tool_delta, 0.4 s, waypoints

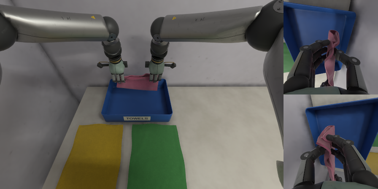R 74 446 527, 0 97 24, 0 24 -97, 5, tips 0 -14 144, 23 -3 145, 0 9 146, -23 1 145. L -126 445 527, 0 97 24, 0 -24 97, 8, tips 0 10 142, 23 -11 145, 0 -15 147, -23 -11 145. Base. Head 0 48. Camera 665, 0 75 67, 100 0 0

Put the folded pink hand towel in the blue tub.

R500452588509499500495t500511495i500496498m500492497r500498499 L500547589491500500492t500493497i500502499m500508498r500503499
